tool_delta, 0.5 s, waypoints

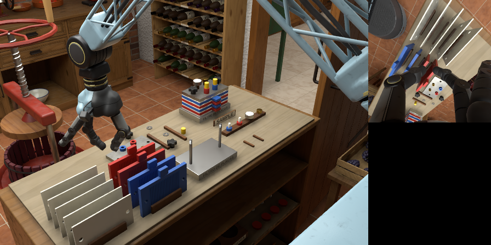R -221 572 853, 4 100 -1, -97 4 24, 15, tips 0 -20 176, 30 122 160, 0 18 178, -30 125 157. Base. Camera 810, 0 51 86, 100 1 0

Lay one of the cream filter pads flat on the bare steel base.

R504599566501503566499t500500500i500504496m500500500r500501500 B500500500
